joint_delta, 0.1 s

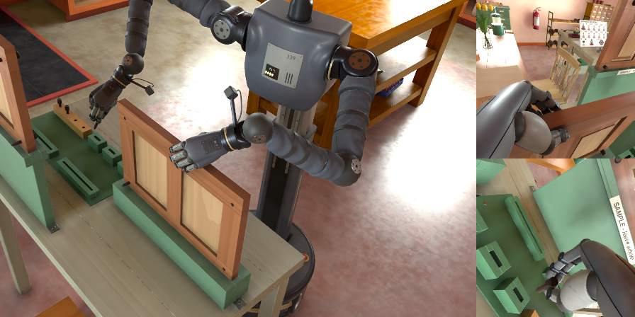R joints 2 106 -45 122 10 -36 76, 404 -514 154, 8 -38 -92, 100 5 7, 9, tips 16 33 124, 23 56 126, 6 57 125, -10 42 56, -22 42 51. L joints 62 19 -41 90 69 -67 45, 599 -40 380, -20 -68 -70, -94 33 -6, 18, tips 17 -31 124, 22 -65 126, 4 -63 124, -13 -62 121, -26 -60 108. Torso joints 837. Base. Camera 1399 510 1194, -69 -33 -65, -51 86 10

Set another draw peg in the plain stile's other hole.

R464434596571519360367491t501511497i499495498m500495498r500500500l501499501 L500499498499498500502485t503468486i499516495m500510495r501503499l500501500 B500500500
